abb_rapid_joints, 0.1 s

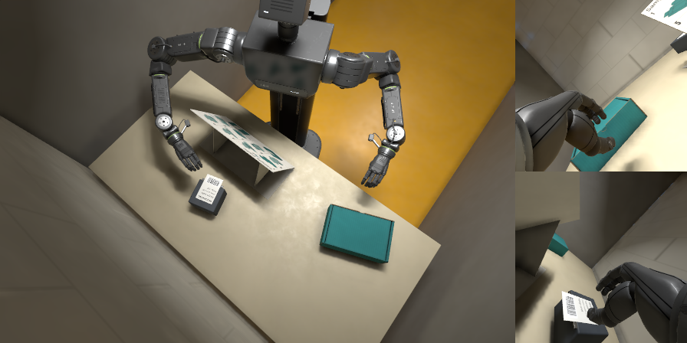R joints -13 71 -10 111 141 -30 -87, 434 -257 159, 33 46 -82, 47 67 57, 30, tips 12 18 104, 17 61 105, 3 61 105, -10 62 102, -23 63 92. L joints -55 25 41 121 -67 33 106, 302 400 122, 55 -15 -82, -79 21 -57, 31, tips 12 -17 104, 18 -61 105, 3 -61 105, -10 -62 103, -23 -63 92. Torso joints 760. Base. Camera 768 168 1264, -31 -16 -94, -30 95 -6
T_ROB_R: MoveAbsJ [-13.2,71.4,-9.8,111.1,141.2,-29.8,-86.5], vmax, fine, tool0;
T_ROB_R: g_MoveTo 30.1;
T_ROB_R: Set_thumb [12.4,18.2,104.2];
T_ROB_R: Set_index [17.4,60.6,105.3];
T_ROB_R: Set_middle [3.4,61.1,105.4];
T_ROB_R: Set_ring [-10.5,61.8,101.8];
T_ROB_R: Set_little [-22.6,62.9,92.0];
T_ROB_L: MoveAbsJ [-54.6,24.9,40.7,121.3,-66.7,33.0,105.9], vmax, fine, tool0;
T_ROB_L: g_MoveTo 30.9;
T_ROB_L: Set_thumb [12.3,-17.4,104.2];
T_ROB_L: Set_index [18.1,-60.6,105.4];
T_ROB_L: Set_middle [3.1,-61.2,105.2];
T_ROB_L: Set_ring [-10.4,-61.8,102.5];
T_ROB_L: Set_little [-22.9,-62.6,92.2];
Set_torso [760.4];
Set_base [0.0,0.0,0.0];

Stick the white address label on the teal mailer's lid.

T_ROB_R: MoveAbsJ [-17.3,73.0,-7.7,111.9,141.1,-29.1,-86.7], vmax, fine, tool0;
T_ROB_R: g_MoveTo 30.2;
T_ROB_R: Set_thumb [12.5,17.9,104.3];
T_ROB_R: Set_index [17.4,60.8,105.3];
T_ROB_R: Set_middle [3.4,61.3,105.5];
T_ROB_R: Set_ring [-10.5,61.7,101.8];
T_ROB_R: Set_little [-22.7,62.9,92.1];
T_ROB_L: MoveAbsJ [-54.7,25.1,40.7,121.4,-66.8,32.8,106.1], vmax, fine, tool0;
T_ROB_L: Set_thumb [12.4,-16.6,104.2];
T_ROB_L: Set_middle [3.2,-61.5,105.3];
T_ROB_L: Set_little [-22.8,-62.8,92.2];
Set_base [0.0,-0.1,0.0];
